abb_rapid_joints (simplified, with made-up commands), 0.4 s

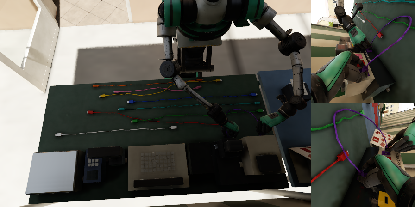R joints 60 5 -62 56 59 -37 -66, 641 96 46, 63 1 -78, -1 100 1, 5, tips 17 33 124, 17 60 126, 7 45 63, -10 43 56, -22 42 51. L joints 69 50 -66 70 113 -50 -105, 644 246 130, 61 -6 -79, 6 100 -2, 4, tips 15 -35 124, 16 -62 125, 7 -45 63, -10 -43 56, -22 -42 51. Torso joints 288. Base. Camera 825 -321 1099, -37 1 -93, 7 100 -2
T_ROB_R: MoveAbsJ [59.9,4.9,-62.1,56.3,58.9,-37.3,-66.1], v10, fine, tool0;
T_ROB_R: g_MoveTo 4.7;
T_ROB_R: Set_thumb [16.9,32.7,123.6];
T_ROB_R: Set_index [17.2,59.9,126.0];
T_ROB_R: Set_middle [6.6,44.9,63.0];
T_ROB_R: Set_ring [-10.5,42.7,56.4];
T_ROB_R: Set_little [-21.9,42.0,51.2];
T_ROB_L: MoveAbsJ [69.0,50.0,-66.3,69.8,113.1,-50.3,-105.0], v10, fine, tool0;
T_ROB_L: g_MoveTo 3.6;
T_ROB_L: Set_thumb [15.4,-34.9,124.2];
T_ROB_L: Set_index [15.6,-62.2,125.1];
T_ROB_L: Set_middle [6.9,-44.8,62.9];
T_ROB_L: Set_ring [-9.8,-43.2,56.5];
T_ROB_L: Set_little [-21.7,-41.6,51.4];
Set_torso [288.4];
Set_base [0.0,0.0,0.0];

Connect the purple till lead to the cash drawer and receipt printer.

T_ROB_R: MoveAbsJ [62.3,2.2,-60.0,48.2,68.2,-40.0,-77.4], v100, fine, tool0;
T_ROB_R: g_MoveTo 0.0;
T_ROB_R: Set_thumb [18.5,61.2,111.0];
T_ROB_R: Set_index [21.1,29.0,110.9];
T_ROB_R: Set_middle [6.6,45.2,63.7];
T_ROB_R: Set_ring [-10.7,42.8,56.2];
T_ROB_R: Set_little [-21.6,41.8,51.9];
T_ROB_L: MoveAbsJ [70.8,47.6,-67.5,66.7,111.0,-50.1,-100.3], v40, fine, tool0;
T_ROB_L: g_MoveTo 0.0;
T_ROB_L: Set_thumb [17.0,-64.6,111.2];
T_ROB_L: Set_index [21.2,-32.5,111.3];
T_ROB_L: Set_middle [6.9,-44.8,63.6];
T_ROB_L: Set_ring [-9.8,-43.3,56.1];
T_ROB_L: Set_little [-21.3,-41.7,51.4];
Set_base [-0.1,0.1,0.0];
